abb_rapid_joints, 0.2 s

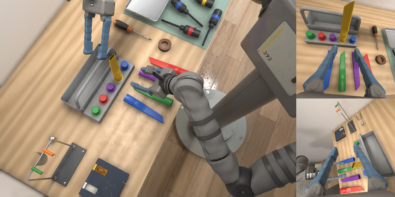R joints 42 57 -13 104 121 -96 -141, 583 -311 1113, 48 61 -63, 44 -79 -43, 54. L joints 57 6 -72 107 -164 82 7, 466 -225 954, 34 -63 -69, -86 -50 3, 55. Camera 600 83 1775, -14 -26 -96, -89 45 1
T_ROB_R: MoveAbsJ [41.5,56.9,-12.8,103.8,121.2,-95.6,-140.6], vmax, fine, tool0;
T_ROB_R: g_MoveTo 53.6;
T_ROB_L: MoveAbsJ [57.3,6.0,-72.3,106.7,-164.5,82.3,7.5], vmax, fine, tool0;
T_ROB_L: g_MoveTo 55.1;

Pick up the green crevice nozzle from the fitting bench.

T_ROB_L: MoveAbsJ [62.4,5.6,-82.4,105.4,-165.3,85.6,17.6], vmax, fine, tool0;
